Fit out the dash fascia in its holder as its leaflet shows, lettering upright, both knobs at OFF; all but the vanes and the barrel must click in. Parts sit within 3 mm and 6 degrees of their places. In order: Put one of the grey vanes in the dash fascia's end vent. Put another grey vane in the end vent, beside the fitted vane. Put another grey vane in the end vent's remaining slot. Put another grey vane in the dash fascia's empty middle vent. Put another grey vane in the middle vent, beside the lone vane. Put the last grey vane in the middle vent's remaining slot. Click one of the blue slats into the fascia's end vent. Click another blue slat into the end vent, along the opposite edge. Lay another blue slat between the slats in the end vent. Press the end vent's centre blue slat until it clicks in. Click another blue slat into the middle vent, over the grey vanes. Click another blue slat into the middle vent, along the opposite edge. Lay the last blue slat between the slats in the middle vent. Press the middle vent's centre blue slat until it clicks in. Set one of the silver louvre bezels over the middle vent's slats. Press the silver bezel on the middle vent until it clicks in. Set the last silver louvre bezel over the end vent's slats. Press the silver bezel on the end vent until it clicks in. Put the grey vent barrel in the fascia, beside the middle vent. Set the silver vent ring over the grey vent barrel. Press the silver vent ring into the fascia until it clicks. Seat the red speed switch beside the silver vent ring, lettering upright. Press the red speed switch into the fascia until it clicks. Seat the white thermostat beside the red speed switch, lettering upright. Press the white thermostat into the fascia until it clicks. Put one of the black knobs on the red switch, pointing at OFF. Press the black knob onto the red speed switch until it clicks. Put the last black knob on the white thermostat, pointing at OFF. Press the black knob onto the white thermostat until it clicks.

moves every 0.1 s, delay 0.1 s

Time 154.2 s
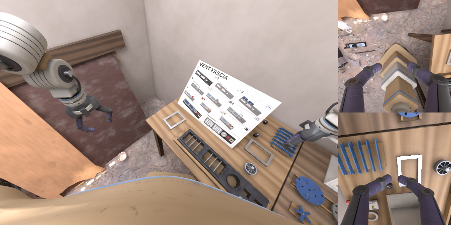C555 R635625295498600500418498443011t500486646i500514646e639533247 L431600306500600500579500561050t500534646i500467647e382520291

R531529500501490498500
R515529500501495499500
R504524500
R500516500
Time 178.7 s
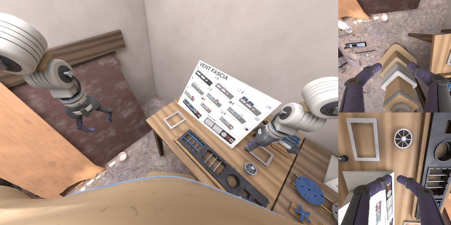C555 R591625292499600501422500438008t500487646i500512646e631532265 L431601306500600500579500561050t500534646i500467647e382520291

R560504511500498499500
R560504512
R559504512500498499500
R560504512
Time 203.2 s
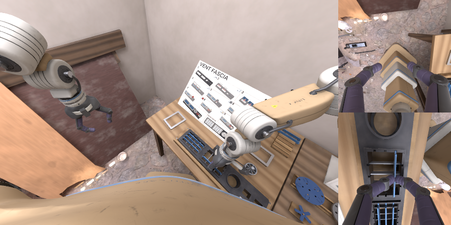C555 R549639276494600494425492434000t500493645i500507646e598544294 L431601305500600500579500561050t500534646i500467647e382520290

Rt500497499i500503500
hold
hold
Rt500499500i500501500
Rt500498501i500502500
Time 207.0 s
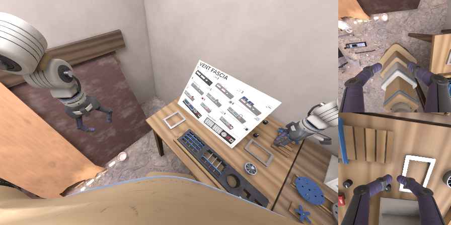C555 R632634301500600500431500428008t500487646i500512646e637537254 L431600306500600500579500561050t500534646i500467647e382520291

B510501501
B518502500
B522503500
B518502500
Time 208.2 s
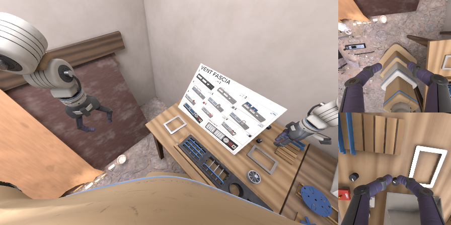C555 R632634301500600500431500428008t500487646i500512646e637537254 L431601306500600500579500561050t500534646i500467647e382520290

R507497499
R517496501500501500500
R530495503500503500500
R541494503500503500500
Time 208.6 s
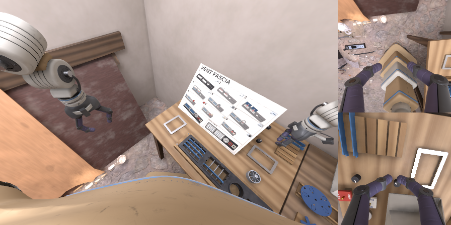C555 R636634301500600500430500428008t500487646i500512646e637537254 L431600306500600500579500561050t500534646i500467647e382520291

R548492503500503499500
R550493504500504499500
R546498504500504499500
R540505503501503499500
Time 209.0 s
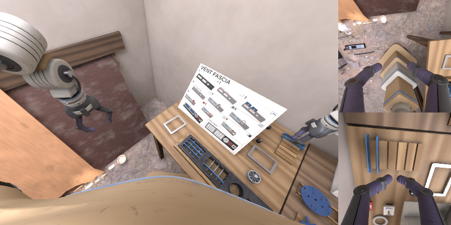C555 R654632303499600500427499432008t500487646i500512646e635537258 L431600306500600500579500561050t500534646i500467647e382520291

R525514502
R511520500
R501518500
R499512499
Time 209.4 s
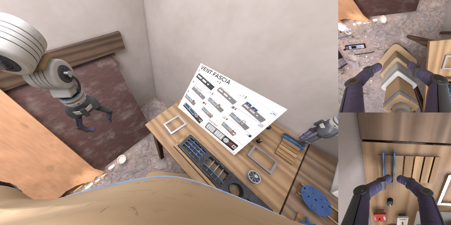C555 R666637304499600500425500434008t500487646i500512646e629545267 L431600306500600500579500561050t500534646i500467647e382520290

hold
hold
R499498499
hold
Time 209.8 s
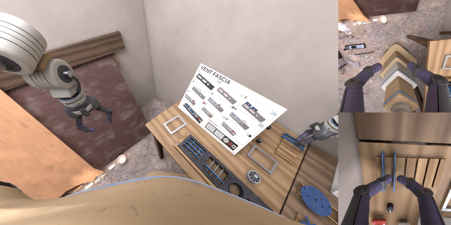C555 R666641304500600500425500434008t500487646i500512646e628547268 L431600306500600500579500561050t500534646i500467647e382520290

hold
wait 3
R498497498
hold
hold
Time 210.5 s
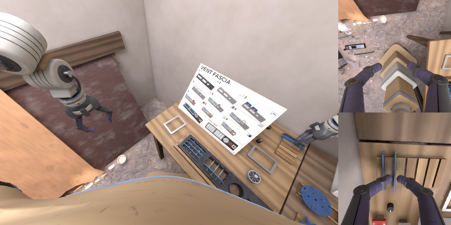C555 R667641304500600501425500434008t500487646i500512646e628547268 L431600306500600500579500561050t500534646i500467647e382520290

hold
R497504498
R496509499
R496510499
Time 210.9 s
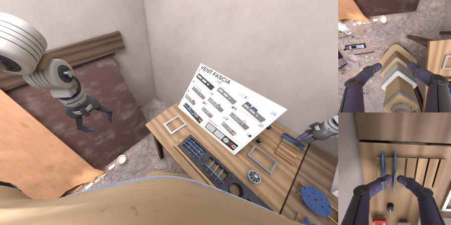C555 R666641304500600500425500434008t500487646i500512646e628548268 L431600306500600500579500561050t500534646i500467647e382520290

R498507499
R499503499
R499500499
hold
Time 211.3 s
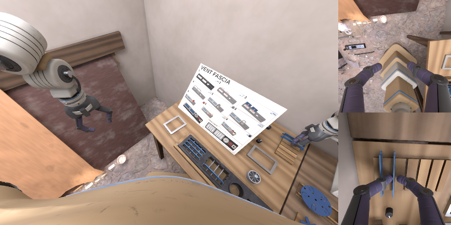C555 R666645304500600500425500434008t500487646i500512646e627551269 L431600306500600500579500561050t500534646i500467647e382520290

hold
Rt500505500i500496500
hold
Rt500505500i500496500
Rt500505500i500495500
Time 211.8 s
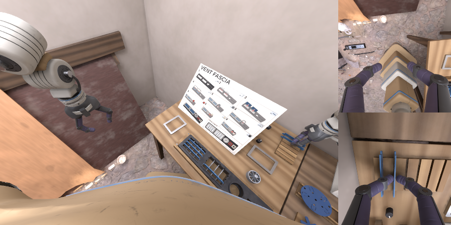C555 R666646304500600501425500434002t500491646i500510646e627551269 L431600306500600500579500561050t500534646i500467647e382520290

Rt500503498i500495498
Rt500509495i500486493
Rt500514492i500478488
Rt500515492i500478488
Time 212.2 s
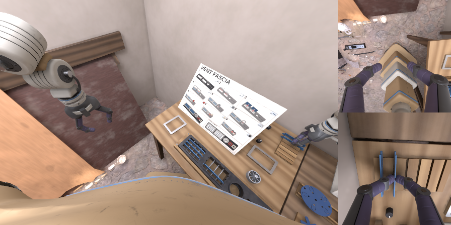C555 R666645304500600501425500434000t500493646i500508646e627551269 L431600306500600500579500561050t500534646i500467647e382520290

R498496498t500515492
R498488498
R497478498
R491467495
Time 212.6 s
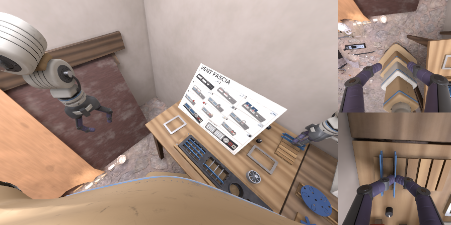C555 R666644304500600501425500434000t500493645i500507646e628549268 L431600306500600500579500561050t500534646i500467647e382520290

R481461491
R465472483499499500500
R450487477
R443498474
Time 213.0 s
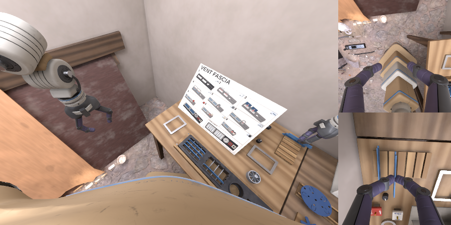C555 R658632301501600501425501434000t500493645i500507646e636538256 L431600306500600500579500561050t500534646i500467647e382520290

R441501474500499501500
R441502474
R440503473
R443503474
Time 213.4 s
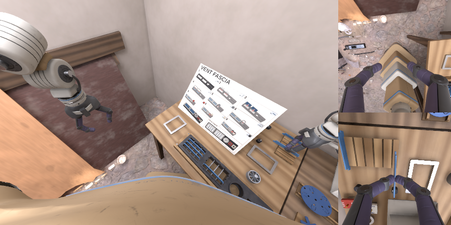C555 R635632291501600501426502433000t500493645i500507646e640538243 L431600306500600500579500561050t500534646i500467647e382520291

R445503475499499501500
R452503478
R460502481
R473501486
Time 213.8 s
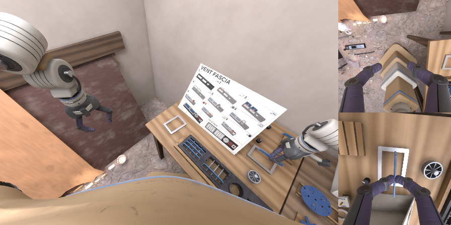C555 R614633282502600501427502432000t500493645i500507646e640540243 L431600306500600500579500561050t500534646i500467647e382520291

R483500491
R491500495
hold
R499499499500500501500
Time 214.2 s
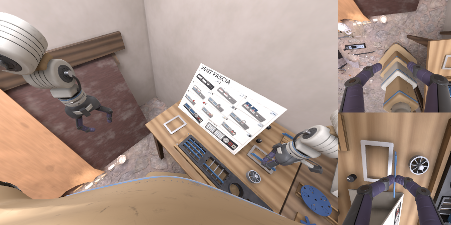C555 R606634278501600500427501432000t500493645i500507646e640540246 L431600306500600500579500561050t500534646i500467647e382520291

hold
hold
hold
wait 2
R500499500
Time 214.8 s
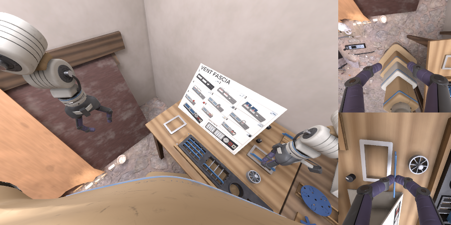C555 R605634278500600500427500432000t500493645i500507646e640540245 L431600306500600500579500561050t500534646i500467647e382520291

hold
R500499499
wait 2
R499496499 L499497499
R499490499e500501498 L499490499e501490501
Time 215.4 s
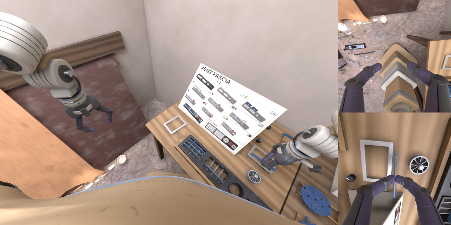C555 R606634278500600500427500432000t500493645i500507646e640540245 L431600306500600500579500561050t500534646i500467647e382520291

R499482499e500499496 L500482499e501482501
R500477499e499495496 L500477499e501477501
R500479499e499494497 L499479498e501480501
R499485499e499498498 L499485499e501486501
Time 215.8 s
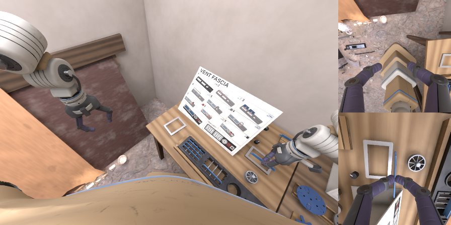C555 R606634278500600500427500432000t500493645i500507646e640545244 L431600306500600500579500561050t500534646i500467647e382520291

Re499504498
hold
Rt500514493i500478487
hold
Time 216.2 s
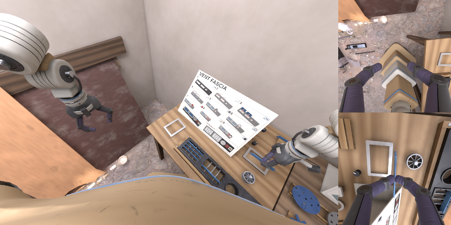C555 R606635278500600500427500432000t500493645i500507646e640550242 L431601306500600500579500561050t500534646i500467647e382521291

hold
R489499498
R476501498e494507519
R459504497e488509535
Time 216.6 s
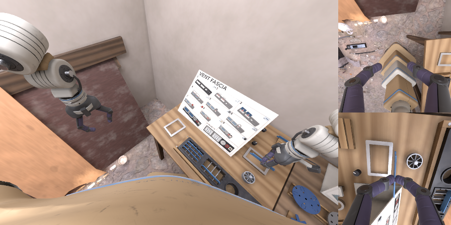C555 R604635278500600500427500432000t500493645i500507646e639550243 L431601306500600500579500561050t500534646i500467647e382520291

R446506496500501500500e479508551
R440506495e469506562
R438506495500502500500e458502568
R439505493e446498568
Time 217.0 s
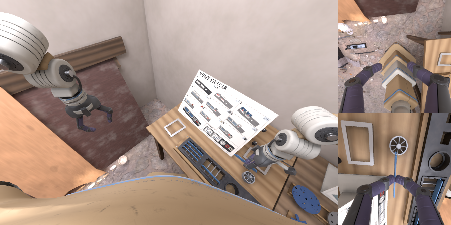C555 R584637277500600501426500432000t500493645i500507646e631553262 L431601306500600500579500561050t500534646i500467647e382520291

R443504492e439493561
R452506492500501500500e443495547
R463510493e451497532
R479512495499501501500e474501514
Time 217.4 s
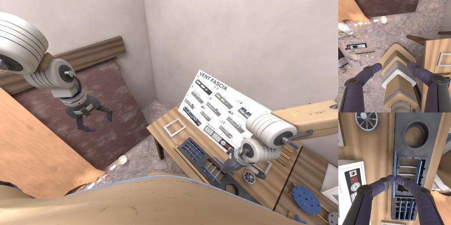C555 R561640275501600501425501434000t500493645i500507646e607552287 L431601306500600500579500561050t500534646i500467647e383520291

R492512498e491501504
R500507499e502501499
Re503500498
hold
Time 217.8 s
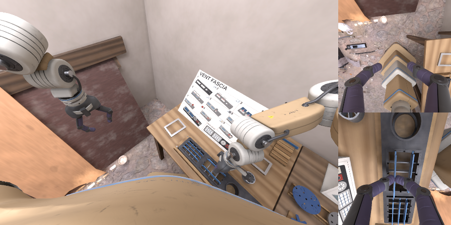C555 R556645274500600500425500434000t500493645i500507646e600552291 L431601306500600500579500561050t500534646i500467647e383520291

hold
hold
hold
R501499498
hold
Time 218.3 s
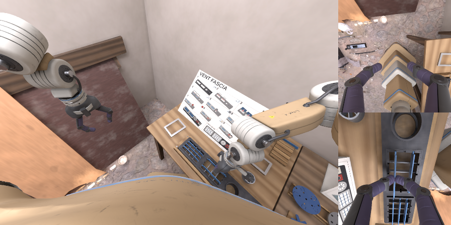C555 R556645274500600500425500434000t500493645i500507646e600553291 L431601306500600500579500561050t500534646i500467647e383520291

hold
hold
R501501499498500502500
R502503500497500504500
R502503500
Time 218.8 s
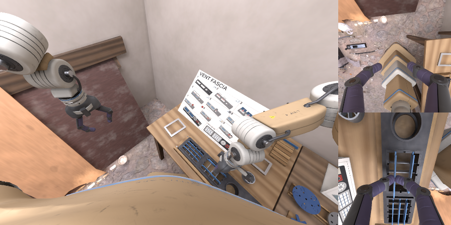C555 R556645274499600499425499434000t500493645i500507646e602553290 L431601306500600500579500561050t500534646i500467647e383520291

R501502499499500502500
R500501499
R500501499
hold
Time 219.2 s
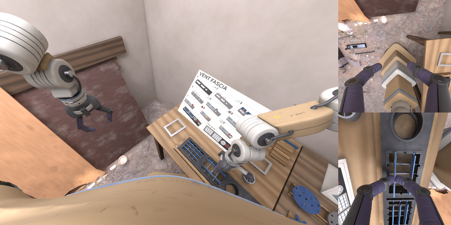C555 R556647274496600497425495434000t500493645i500507646e605554288 L431601306500600500579500561050t500534646i500467647e382520291

hold
hold
R500503499t500521488i500470480
R500507499500499500500t500523486i500466477
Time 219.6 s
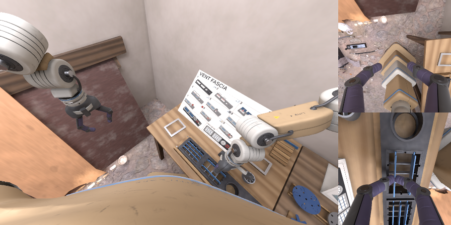C555 R556647274496600497425495434000t500493645i500507646e606554288 L431601306500600500579500561050t500534646i500467647e383520291

R500508498t500524486
R501507498
R501506498
R501504498
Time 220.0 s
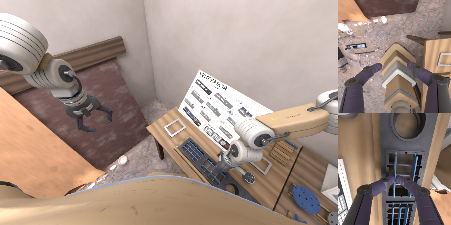C555 R556649274496600497425495434000t500494645i500507645e606556288 L431601306500600500579500561050t500534646i500467647e383520291

R501499498
R501496498
R501496498
hold
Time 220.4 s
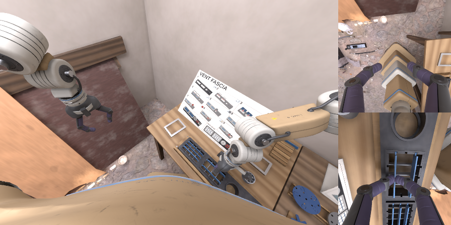C555 R556649274496600497425495434000t500494645i500507645e606555288 L431601306500600500579500561050t500534646i500467647e383520291

hold
Rt500521488i500470481
Rt500509496i500487494
Rt500499500i500501500
Rt500497500i500502500
